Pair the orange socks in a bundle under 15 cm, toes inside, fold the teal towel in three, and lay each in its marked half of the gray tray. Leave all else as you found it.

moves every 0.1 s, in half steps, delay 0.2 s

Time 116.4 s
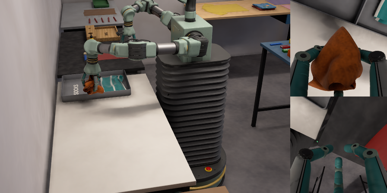C528 R468698811500600500482500598029t500478646i519511646m481511647e502640873 L418712687491600500553505585045t500531647i527485647m474485647e487645650

L429514620501518515500
L440532603502512521500
L452548583504508525500
L467560558506502524500
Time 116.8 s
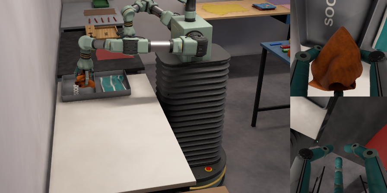C528 R468698811500600500482500598029t500478646i519511646m481511647e501640873 L402715713483598503563509577045t500531647i527485647m474485647e478651683

L478564536506500520500
L490566516503500514500
L498566505
L504554500501500506500
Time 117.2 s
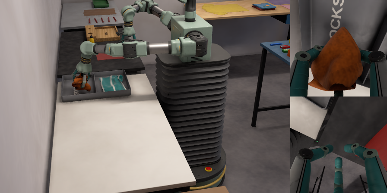C528 R468698811500600500482500598029t500478646i519511646m481511647e501640873 L397725721472596505563514577045t500531647i526485647m474485647e478658689

L505538497
L504518495
L505508497
hold
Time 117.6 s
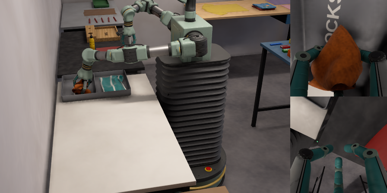C528 R468698811500600500482500598029t500478646i519511646m481511647e501640873 L396734722469595506562516577045t500531647i526485647m474485647e478665689

hold
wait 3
L507496496
L509494495
L508494494
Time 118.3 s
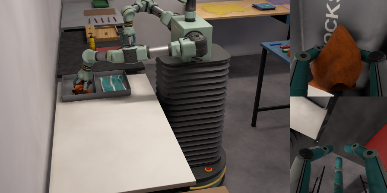C528 R468698811500600500482500598029t500478646i519511646m481511647e501640873 L396735722469595506562516577045t500531647i526485647m474485647e478666689

L507496496
hold
hold
hold
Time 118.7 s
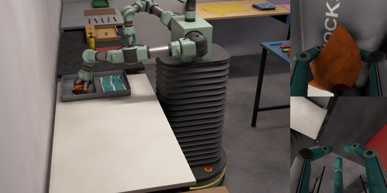C528 R468698811500600500482500598029t500478646i519511646m481511647e501640873 L397735721469595506562516577045t500531647i526485647m474485647e478666687

hold
L505494497m499500500
L508488498t500509500i508496500m492496500
L510478497t500517500i515491500m485491500
L516460496t500524500i521488500m479488500
L523440493t500522500i520489500m481489500
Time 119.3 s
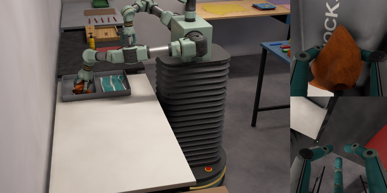C528 R468698811500600500482500598029t500478646i519511646m481511647e501640873 L397734721469595506562516577059t500538647i532481647m468481647e478665686

L530418493i513492499
L536406491m493496499
L540400486
L547404478501500497500
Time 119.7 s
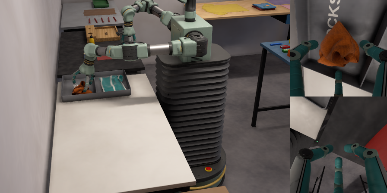C528 R468698811500600500482500598029t500478646i519511646m481511647e501640873 L401723721469595506562516577100t500559647i550471647m450471647e478658680

L559422454499500494500
L573444431499500489500
L585462407498500487500
L591470397497500486500
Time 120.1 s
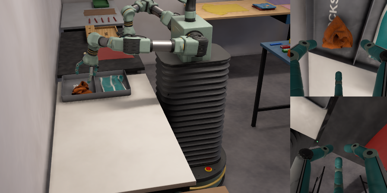C528 R468698811500600500482500598029t500478646i519511646m481511647e501640873 L409708715470595505562516577104t500560647i552470647m448470647e481646669

L595472391497500486500e553478392
L595474391499500485500
L595474391499500485500
L595474391498500483500
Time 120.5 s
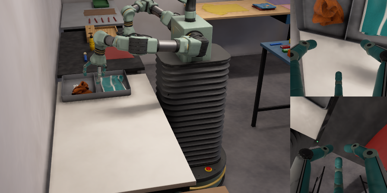C528 R468698811500600500482500598029t500478646i519511646m481511647e501640873 L425702697477597504563512576104t500560647i552470647m448470646e489639649

L595474391496500484500
L595476391496500484500
L593474392497500486500
L593474392499500485500
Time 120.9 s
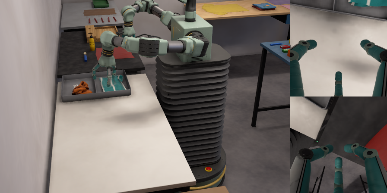C528 R468698811500600500482500598029t500478646i519511646m481511647e502640873 L442698678486599502564507576104t500560647i552470647m448470646e501635632

L593474392498500483500
L591476397496500484500
L574480417498500487500
L554486439498500492500
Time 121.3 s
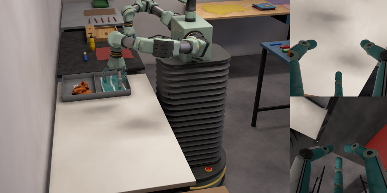C528 R468698811500600500482500598029t500478646i519511646m481511647e502640873 L459694659495600501565502576104t500560647i552470647m448470646e517632618

L530492467499500494500
hold
L505496497
L502498499
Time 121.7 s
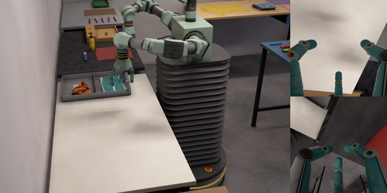C528 R468698810500600500482500598029t500478646i519511646m481511647e501640873 L468692648500600501565500576104t500560647i552470647m448470646e528631611

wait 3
L501498502
L498498501
hold
hold
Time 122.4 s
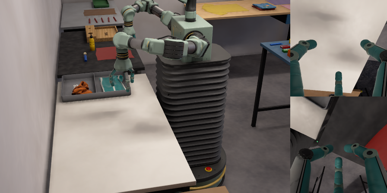C528 R468698811500600500482500598029t500478646i519511646m481511647e501640873 L468692648500600500565500576104t500560647i552470647m448470646e528630611

L503498501
hold
hold
hold
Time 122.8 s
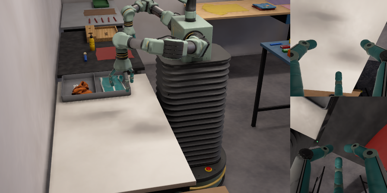C528 R468698811500600500482500598029t500478646i519511646m481511647e501640873 L467692648500600500565500576104t500560647i552470647m448470646e528630612

hold
hold
hold
hold
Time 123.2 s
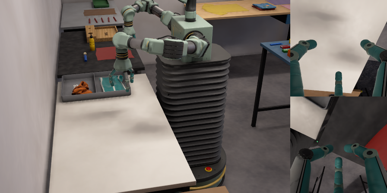C528 R468698811500600500482500598029t500478646i519511646m481511647e501640873 L468692648500600500565500576104t500560647i552470647m448470646e528630612

hold
hold
hold
hold
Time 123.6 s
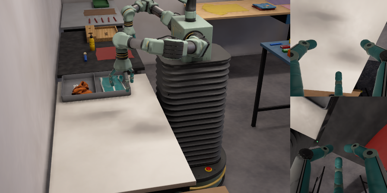C528 R468698811500600500482500598029t500478646i519511646m481511647e501640873 L468692648500600500565500576104t500560647i552470647m448470646e528630612

done
